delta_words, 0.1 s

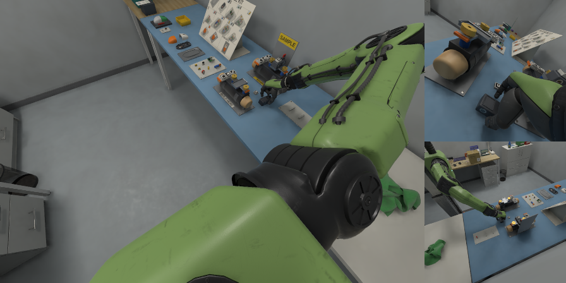R 294 567 576, -1 100 -1, -47 0 88, 31, tips 15 15 125, 15 78 125, 7 44 74, -10 40 66. Base. Camera 596, 0 88 48, 100 0 0

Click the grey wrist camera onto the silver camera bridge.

R right 1 down 1 near 1 cw 1 close 5t500505500i500496500m500500500r500500500 B500500500
